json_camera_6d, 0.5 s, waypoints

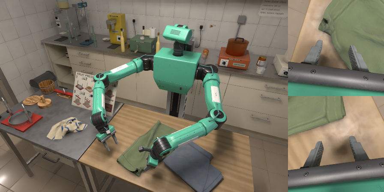R -201 316 1122, 33 87 38, -67 49 -55, 57. L 18 390 1018, -35 67 66, 19 -64 75, 57. Camera 985, 0 -82 -58
{"right": {"position": [-0.201, 0.316, 1.122], "rotation": [0.664, 0.071, -0.745, -0.672, 0.494, -0.552], "gripper": 0.057}, "left": {"position": [0.018, 0.390, 1.018], "rotation": [-0.917, -0.387, -0.096, 0.191, -0.637, 0.747], "gripper": 0.057}}

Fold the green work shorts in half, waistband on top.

{"right": {"position": [-0.171, 0.348, 1.090], "rotation": [0.692, 0.052, -0.720, -0.636, 0.515, -0.574], "gripper": 0.054}, "left": {"position": [-0.018, 0.409, 1.004], "rotation": [-0.912, -0.404, -0.069, 0.226, -0.636, 0.738], "gripper": 0.054}}
